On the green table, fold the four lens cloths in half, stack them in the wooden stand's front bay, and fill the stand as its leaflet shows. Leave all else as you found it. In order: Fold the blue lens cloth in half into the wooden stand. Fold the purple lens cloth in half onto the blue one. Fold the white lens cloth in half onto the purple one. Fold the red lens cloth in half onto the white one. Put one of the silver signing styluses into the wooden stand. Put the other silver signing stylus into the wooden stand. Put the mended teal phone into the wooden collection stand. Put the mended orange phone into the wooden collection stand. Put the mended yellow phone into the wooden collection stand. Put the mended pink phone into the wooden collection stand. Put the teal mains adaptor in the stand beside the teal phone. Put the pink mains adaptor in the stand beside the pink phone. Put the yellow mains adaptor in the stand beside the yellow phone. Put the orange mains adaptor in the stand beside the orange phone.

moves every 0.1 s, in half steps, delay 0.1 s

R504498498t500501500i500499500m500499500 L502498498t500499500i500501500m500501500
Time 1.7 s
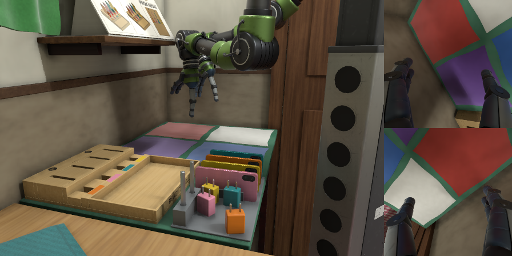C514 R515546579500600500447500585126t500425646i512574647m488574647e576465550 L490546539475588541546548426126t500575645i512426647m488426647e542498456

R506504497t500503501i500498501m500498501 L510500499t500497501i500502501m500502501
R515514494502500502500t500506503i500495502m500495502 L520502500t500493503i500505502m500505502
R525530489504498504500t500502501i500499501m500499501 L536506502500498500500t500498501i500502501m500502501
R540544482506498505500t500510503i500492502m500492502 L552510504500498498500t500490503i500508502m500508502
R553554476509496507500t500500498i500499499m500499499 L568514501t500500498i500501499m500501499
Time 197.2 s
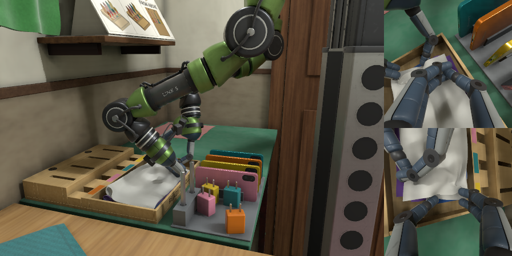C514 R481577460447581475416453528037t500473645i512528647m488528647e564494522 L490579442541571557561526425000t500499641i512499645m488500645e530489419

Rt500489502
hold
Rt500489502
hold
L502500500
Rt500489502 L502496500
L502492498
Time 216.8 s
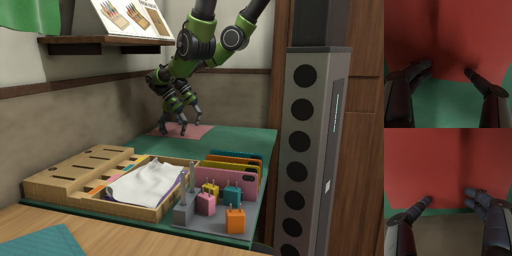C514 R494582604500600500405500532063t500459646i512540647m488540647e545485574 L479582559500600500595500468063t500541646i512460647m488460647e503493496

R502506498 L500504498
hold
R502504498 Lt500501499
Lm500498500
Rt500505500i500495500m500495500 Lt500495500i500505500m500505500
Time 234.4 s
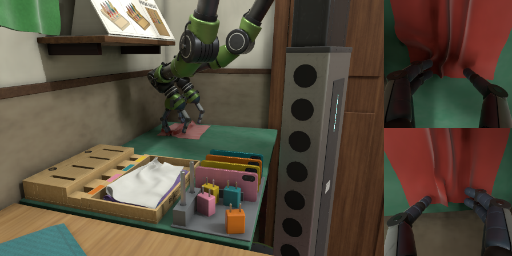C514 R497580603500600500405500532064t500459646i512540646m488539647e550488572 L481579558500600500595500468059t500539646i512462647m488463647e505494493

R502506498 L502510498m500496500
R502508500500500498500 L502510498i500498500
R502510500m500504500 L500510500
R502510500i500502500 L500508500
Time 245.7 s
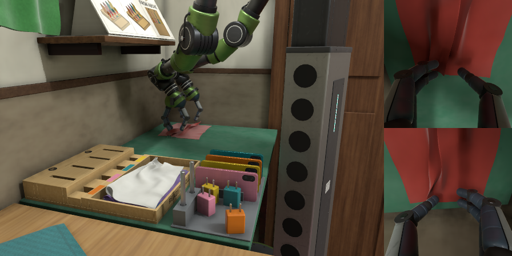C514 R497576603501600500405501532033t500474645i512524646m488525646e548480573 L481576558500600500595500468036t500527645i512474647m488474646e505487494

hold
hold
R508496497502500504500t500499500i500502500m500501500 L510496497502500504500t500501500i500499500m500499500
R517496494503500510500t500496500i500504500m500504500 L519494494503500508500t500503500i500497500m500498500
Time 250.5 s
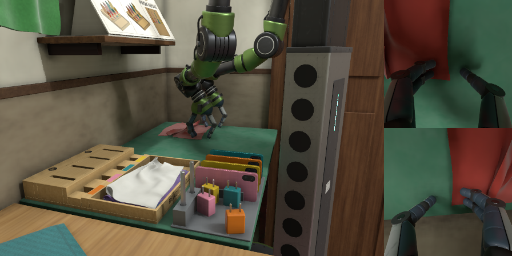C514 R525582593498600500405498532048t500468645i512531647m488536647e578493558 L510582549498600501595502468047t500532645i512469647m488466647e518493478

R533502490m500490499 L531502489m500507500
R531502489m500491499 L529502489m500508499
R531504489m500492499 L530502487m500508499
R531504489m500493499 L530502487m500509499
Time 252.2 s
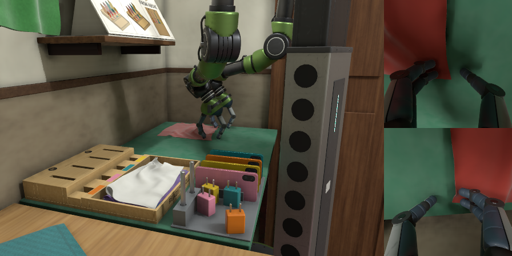C514 R534582590499600500405499532044t500468645i512529646m488531646e586494554 L519582546499600501595501468044t500532645i512468646m488472646e520493473

Rt500497500m500502501 Li500503500m500497501
R502504498 Lm500496501
R504504496i500500501 L504502498i500503500
R508504497 L506502497m500496501
R515504494i500501500 L509502495m500496501
R521504492t500501500 L511502495i500504500m500496501
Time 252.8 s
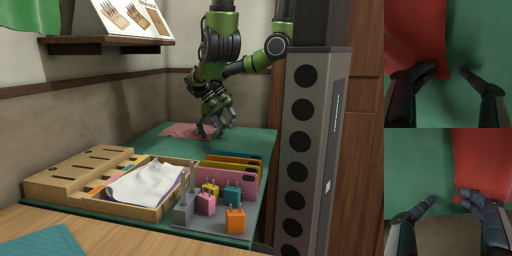C514 R535582590498600500405498532048t500466645i512530647m488532647e587494553 L519582546499600501595502468045t500532645i512469647m488470646e520493473

R525504491 L513502493m500496501
R527504491 L515502494
R527504489t500501500m500495500 L517504494
R527504489i500499500m500491500 L517504494m500501500
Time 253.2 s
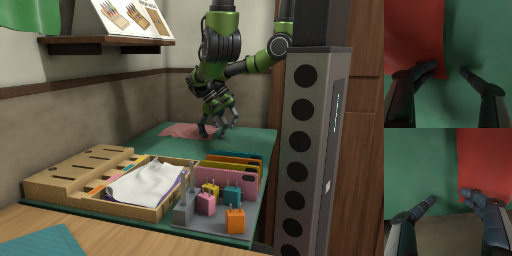C514 R538582589498600500405498532050t500468645i512530646m488540647e590494551 L521582545498600501595502468047t500532645i512471647m488464647e521493472

R525504491i500501500m500489499 L515502494i500500499m500504500
R523504492i500501500m500487499 L513502493m500506500
Rm500486499 Li500499499m500509499
R513504495m500486499 L509502495i500498500m500510499
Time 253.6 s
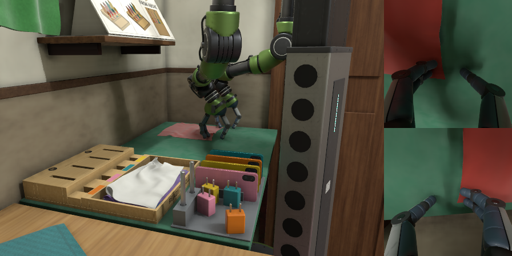C514 R540582588498600500405498532048t500469645i512531646m488536647e592494550 L522582545498600501595502468048t500532645i512472646m488462647e521494471

Rm500486498 Li500498501m500512499
Rm500486498 L504502496m500511499
Lm500510499
Ri500499500 Lm500509498
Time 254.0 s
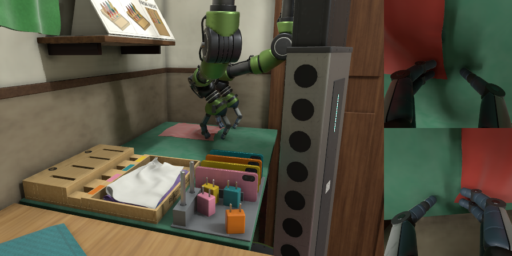C514 R541582588498600500405499532041t500470645i512532646m488524646e592494550 L523582545498600501595502468045t500532645i512470647m488469647e521494471

Rm500502500
Rt500497501m500507501 Lm500506499
Rm500508501 Lm500499501
Ri500497500m500506501 Lm500495501
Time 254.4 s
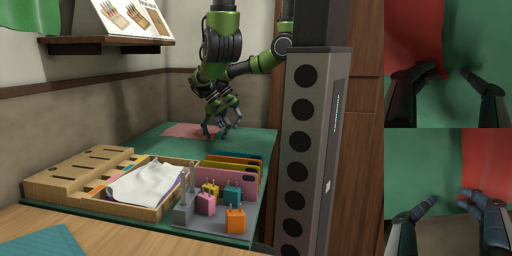C514 R541582588499600500405499532042t500470645i512532646m488527646e592494550 L523582545499600501595501468042t500532645i512469647m488475645e521494471

R504500498m500504501 L502500498m500494501
R504498498502500502500t500496501m500504501 L502496498500500502500
R502492498m500504501 L500492498500500504500m500496500
R500486500503500506500i500498500 L500486498501500506500m500498500
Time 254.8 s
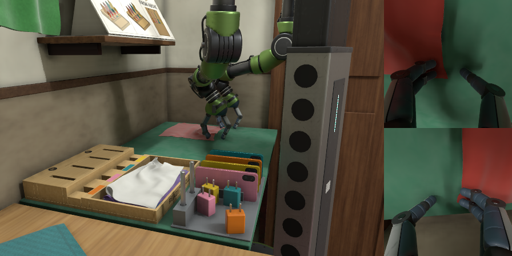C514 R542582588498600500405498532046t500467646i512530646m488530647e593494549 L523581545498600501595502468045t500532645i512469647m488470646e521494470

R494482501503500508500t500499500i500500501m500501500 L494484499501500506500
R481480506503500508500t500501499i500501500 L484482502503500508500
R460482514503500508500t500502499 L465482510503500508500
R435484521503500506500m500499500 L444484518503500508500
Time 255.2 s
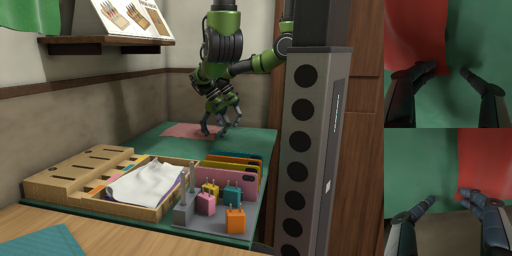C514 R539579589494600502405493532046t500467646i512530647m488531647e594494549 L521579545494600502595506468045t500532645i512469647m488469646e521494469

R419486527503500506500 L429488526
R410490531 L423492528
R406496532500500502500 L419496527
R404500532498500498500 L417500527500500500500
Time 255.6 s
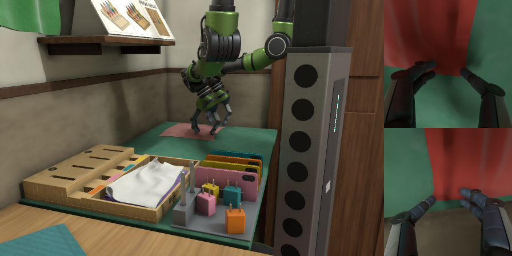C514 R525577594491600503406491532046t500468645i512531646m488531647e583493555 L508577550492600503594509468045t500532645i512469647m488469646e519493475

R408504530498500496500 L419504525498500496500
R417508527499500494500 L425508524497500494500
R433510521497500492500 L442510520497500492500
R454512513497500492500 L460512512497500492500
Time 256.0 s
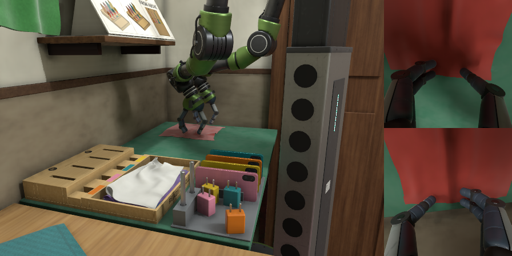C514 R511579599495600502405495532046t500468645i512531646m488531647e567490564 L496579554495600501595505468045t500532645i512469647m488469646e514491484

R473510507497500492500 L477512508499500494500
R488510503499500494500 L488512503499500494500
R494508501499500494500 L494512501499500494500
R498508500498500496500 L498510500
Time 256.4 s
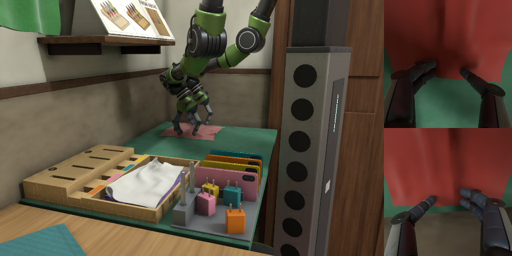C514 R508581600499600501405499532045t500468645i512531646m488531647e559487568 L493581555499600500595501468045t500532645i512469647m488469646e511490489

R498506500
L500504498498500498500
hold
R502500498
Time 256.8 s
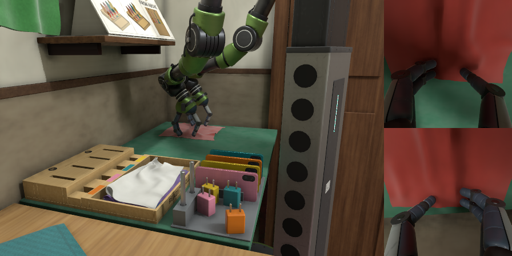C514 R507582600500600500405500532045t500468645i512531646m488530647e558486569 L493582555501600500595499468045t500532645i512470647m488469646e510489490

Lm500500501
Rm500501500 Li500499500
hold
R502502498
L500502498
R502504498 L500504498
Rm500501500
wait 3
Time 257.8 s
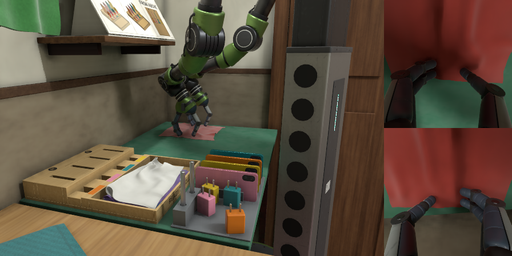C514 R507582600500600500405500532045t500468645i512531646m488531646e557486569 L493582555500600500595499468045t500532645i512470646m488470646e510489490

Rt500504500i500496500m500497500 Lt500497500i500504500m500504500
R502504498m500496500 Lt500496500i500505500m500505500
Ri500495500
R502504498t500505500m500496500 Lt500496500i500505500m500505500
Ri500495500m500496500 Lt500496500i500505500
Rt500500501m500496500 Lt500496500i500505500m500505500
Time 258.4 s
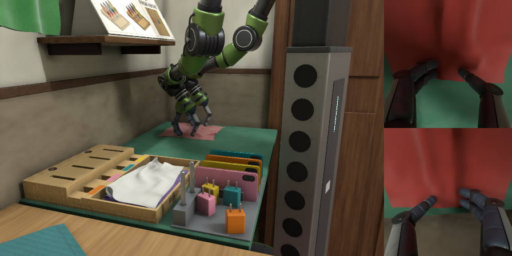C514 R507582600500600500405500532042t500469645i512529647m488529646e557486569 L492582555500600500595500468037t500527645i512473647m488472646e509489490

Rt500499500i500495500m500500501 Lt500496500i500505500
Ri500495500 L504504496t500496500i500505500m500501500
Ri500495500 Lt500496501i500505500
R504504498i500495500m500501500 Lt500496501i500506500
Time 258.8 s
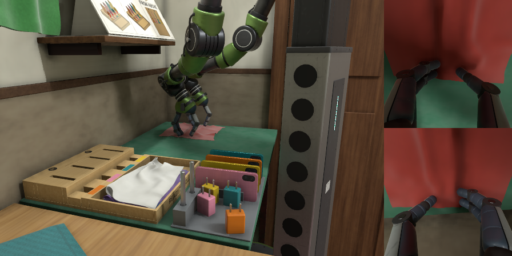C514 R507582600500600500405500532040t500469646i512525647m488529647e557486569 L492582555500600500595500468031t500522645i512477647m488472647e509489490

Ri500494500m500501500 Lt500496500
Lt500494500i500501500
Rt500506499i500495499m500496500 Lt500494499i500501499
Rt500517495i500487496m500487497 Lt500495500
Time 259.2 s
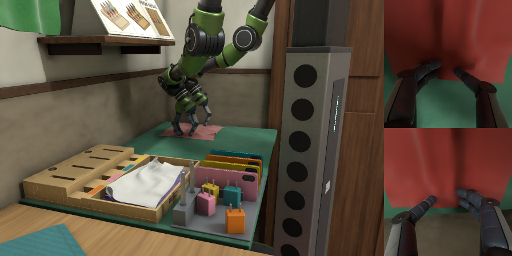C514 R507582600500600500405500532040t500468646i512524647m488528646e557486569 L492582555500600500595500468025t500517646i512477647m488472647e510489490

Rt500526490i500479492m500480494 Lt500495500
Rt500526490i500477492m500478493 Lt500495500i500501500m500501500
R504500498500500498500t500518493i500483494m500482495 Lt500495500m500501500
R500500498t500510497i500489497m500488497 L502504498500500500500m500501500
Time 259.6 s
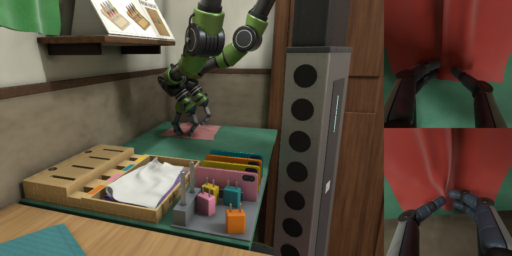C514 R507583600500600500405500532000t500492638i512506641m488510641e557486569 L493582555501600500595499468022t500513646i512477647m488471647e510489490

R500502498t500510496i500488496m500490497 L502502498t500490495i500508497m500509498
R500506498t500512496i500487496m500490497 Lt500480490i500517495m500517496
Ri500487495m500489496 L500504498t500475485i500522492m500523493
Rt500513495i500487495 Lm500519494
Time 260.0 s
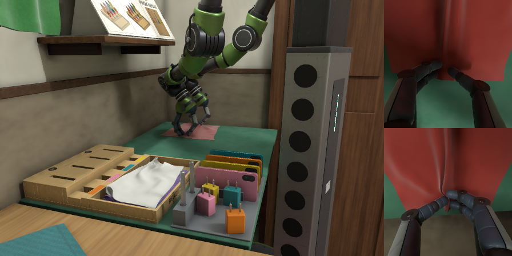C514 R507583600501600500405501532000t500492639i512505643m488509643e557485569 L493582555501600500595499468000t500500640i512487644m488480645e510489490

R502504498t500513494i500486494m500487495 Lt500488494i500513495m500513496
Rt500514494i500485494 Lt500491496
R500498500 Lt500511509i500497504m500496504
Ri500485493 Lt500510508i500497504m500497504
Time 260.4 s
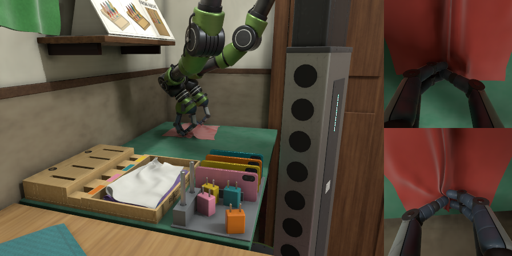C514 R507583600501600500405501532000t500492640i512505644m488508644e557485569 L493582555501600500595499468000t500493637i512491643m488489643e509489490

R502500498t500515493m500486494 Lt500508507i500499503m500498503
Ri500484493 Lt500504504i500502502m500501502
Ri500484492 Li500503501m500502501
Li500504501m500503501
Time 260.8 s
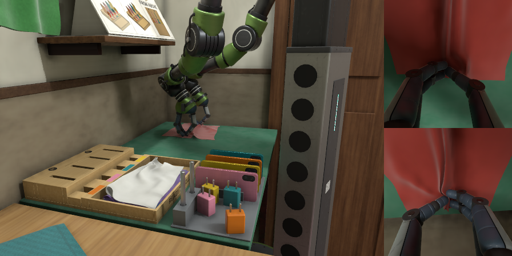C514 R507582600501600500405501532000t500492640i512505644m488508644e557485569 L493582555501600500595499468000t500501645i512491646m488488646e510489490

Rt500516493 Lt500504500i500501500m500504500
Rm500486493 L502500498t500510500i500497500m500501501
Rt500516492i500483492 L504498498t500505500i500500499m500504500
Rm500485493 L504494498t500511500i500493500m500497500
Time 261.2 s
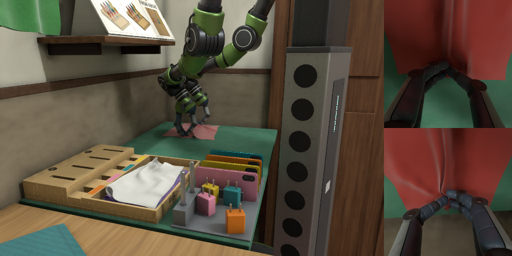C514 R507582600501600500405501532000t500493641i512505645m488508644e557485569 L492582555500600500595499468000t500508645i512491646m488490647e510489490

L504492498t500504500i500499500m500501500
L502488500t500509500i500492501m500492500
Rt500516492 L502486500502500502500t500502500i500498500m500498500
L504488500t500508500i500492500m500491500
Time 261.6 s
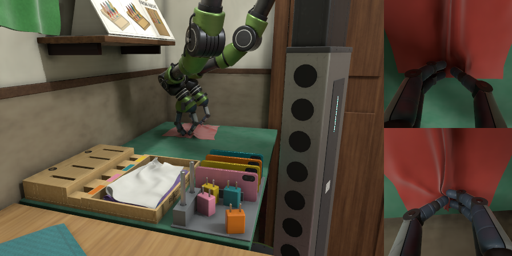C514 R507582600501600500405501532000t500493641i512505645m488508644e557485569 L493580555500600500595500468012t500515645i512486647m488487647e510490489

L504490498t500501500i500499500m500498500
L506494499500500500500t500508500i500492500m500492500
L506496499t500501500i500498500m500498500
L508498499t500508500i500491500m500492500
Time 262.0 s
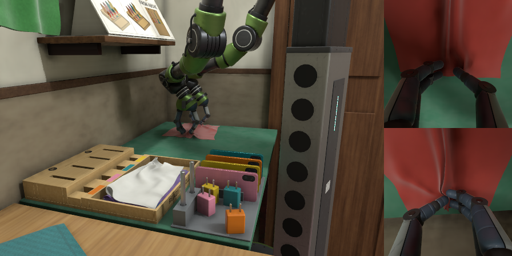C514 R507582600501600500405501532000t500493641i512505645m488508644e557485569 L493579555500600500595500468023t500521646i512481647m488481647e511490488

Lt500501500i500498500m500499500
L506500499t500508500i500492500m500492500
L506502499t500501500i500499500m500499500
L504506498t500508500i500493500m500492500
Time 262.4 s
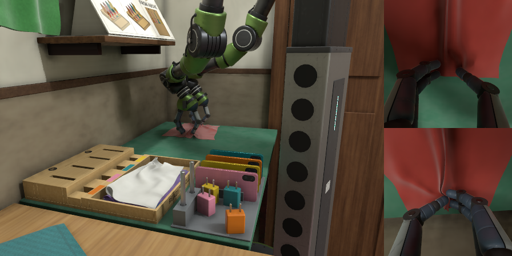C514 R507582600501600500405501532000t500493641i512505645m488508644e557485569 L494579555500600500595500468033t500526646i512475647m488476647e511490488

L504508498t500505500
L502508498
L502510498t500503500
L502512498t500503500
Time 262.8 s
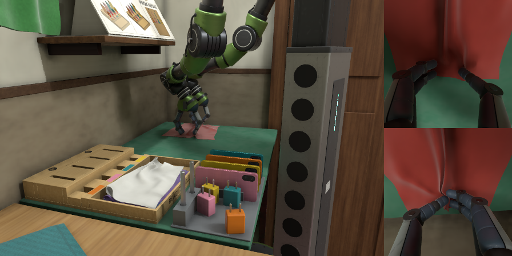C514 R507582600501600500405501532000t500493641i512505645m488508644e557485569 L495580555500600500595500468041t500528645i512471647m488470647e511490489

L502512496t500504501
L502510496t500505501
Lt500502501
Lt500500499
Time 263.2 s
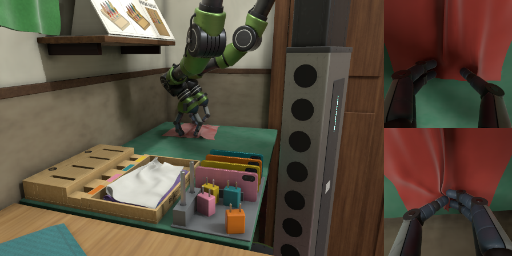C514 R507582600501600500405501532000t500493641i512505645m488508644e557485569 L495582555500600500595500468044t500532646i512470647m488470647e511490489

Lt500499500
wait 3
L500502498
hold
L500504498
hold
Li500499500
Lt500498500i500501500m500501500
L504502496t500492498i500506499m500506499
L506504497t500484495i500512497m500511497
L509504495t500476491i500519495m500519495
L511502495t500476490i500520494m500523494
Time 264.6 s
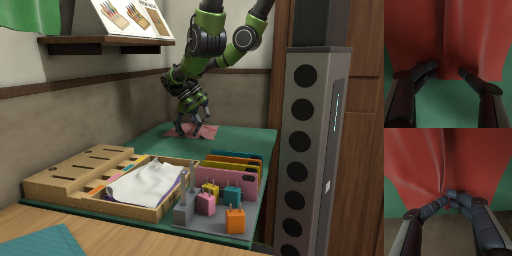C514 R507582600501600500405501532000t500493641i512505645m488508644e557485569 L495582555500600500595500468028t500521643i512478645m488475645e511490489

L508500497t500507504i500496502m500497502
L508500497t500512507i500493504m500493504
L508502497m500492505
L508504497t500504502m500496502
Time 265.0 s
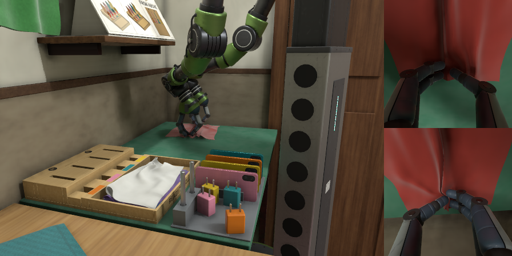C514 R507582600501600500405501532000t500493641i512505645m488508644e557485569 L496582555500600500595500468017t500517644i512483645m488482645e512490488

L508504497t500493498i500505499m500505499
L508504497t500484494i500513496m500513496
L511504495t500477489i500520493m500519493
L511502495t500481490i500518493m500518493
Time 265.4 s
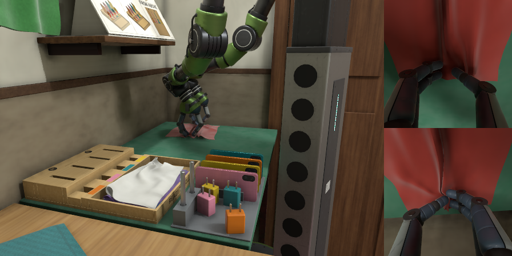C514 R507582600501600500405501532000t500493641i512505645m488508644e557485569 L497582554500600500595500468004t500508641i512488644m488486644e512490488

L510500497t500487494i500513495m500513495
L510500497m500513496
L506502497i500509496
L504504496t500490495i500510496m500514495
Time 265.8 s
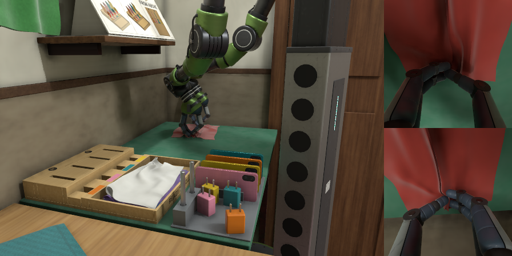C514 R507582600501600500405501532000t500493641i512505645m488508644e557485569 L499582554500600500595500468000t500501638i512495642m488492643e513491487

Lt500489495i500511496m500514494
hold
Lt500489494i500511495m500515493
Lt500488494i500512495
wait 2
Lt500488493i500512494m500516493
R502500500502500502500 L502502496i500513494
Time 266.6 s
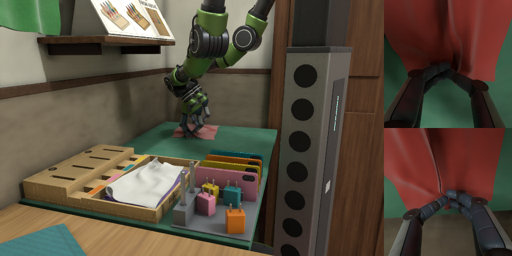C514 R507582600501600500405501532000t500493641i512505645m488508644e557485569 L499582554500600500595500468000t500500639i512496643m488492644e513491487

R502496498502500504500 L502496496500500504500
R504492498503500508500 L502492496501500506500
R506486497505500513500 L504486496503500512500t500487493m500516493
R508478497506500519500 L504480496504500517500
